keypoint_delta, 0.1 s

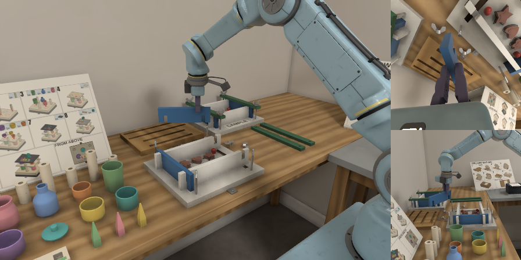R 7 297 897, 0 99 11, -1 11 -99, 11. Camera 1251, 0 39 92, 100 1 0

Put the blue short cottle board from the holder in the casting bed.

R530493466510502480499498503
